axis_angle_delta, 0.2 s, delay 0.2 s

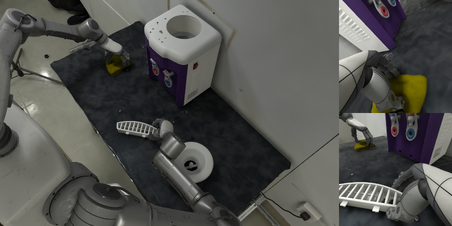R 481 -26 28, -21 53 -82, 93 36 0, 40, tips 14 21 134, 25 79 136, 7 76 135, -11 71 131. L 666 391 34, 0 0 -100, -48 87 0, 53, tips 13 -18 134, 25 -85 135, 6 -89 135, -11 -87 131. Base. Camera 100 -424 1088, 41 32 -85, 64 -77 1

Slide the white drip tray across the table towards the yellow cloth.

right position: 0.0 0.0 0.0; rotation: 0.99 -0.16 0.04 0.1; gripper: 2.5; thumb: -0.1 1.9 -0.4; index: -0.1 -1.1 -0.2; middle: 0.0 -0.5 -0.2; ring: 0.0 -0.3 -0.1
left position: -0.1 0.0 0.8; rotation: -0.96 -0.27 -0.02 0.1; gripper: 4.1; thumb: 0.0 -0.5 0.0; index: 0.0 0.6 0.0; middle: 0.0 0.7 0.0; ring: 0.0 0.9 0.0
base: 0.0 0.0 0.0
